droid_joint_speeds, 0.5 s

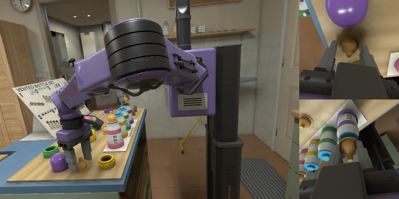R joints 126 39 65 120 102 89 -108, 358 -80 149, -21 12 -97, -50 -87 0, 32. L joints 131 68 37 120 -59 -85 49, 429 310 37, 0 0 -100, -34 -94 0, 51. Torso joints 729. Base. Camera 137 784 344, 10 -97 -23, -99 -8 -8

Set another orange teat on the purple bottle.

[-0.03, 0.00, -0.02, 0.01, -0.02, -0.04, 0.01, 1.00, -0.03, -0.01, -0.01, -0.01, -0.03, 0.04, -0.02, 0.46, 0.000, 0.000, 0.000, 0.000]
